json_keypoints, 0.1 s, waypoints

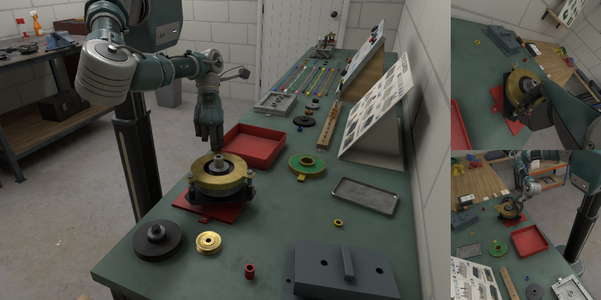R 379 -198 123, 0 1 -100, 47 -88 -1, 11, tips 15 34 124, 23 59 126, 6 60 125, -10 40 66, -21 39 59. Base. Camera 713 -849 534, -37 78 -51, 91 42 -2
{"arm": {"points": [378.8, -199.1, 243.5, 372.2, -184.5, 123.6, 386.5, -211.7, 123.4], "thumb": [15.4, 33.7, 124.4], "index": [23.4, 59.3, 125.8], "middle": [6.1, 59.7, 125.5], "ring": [-9.7, 40.4, 66.2], "little": [-21.4, 39.0, 59.2]}, "base": [0.0, 0.0, 0.000]}

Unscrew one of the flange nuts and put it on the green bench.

{"arm": {"points": [379.2, -198.5, 239.5, 374.3, -188.2, 119.5, 384.4, -208.1, 119.5], "thumb": [15.4, 37.7, 124.4], "index": [23.4, 53.3, 125.8], "middle": [6.1, 54.7, 125.5], "little": [-21.2, 39.1, 59.3]}, "base": [-0.5, 0.3, 0.000]}
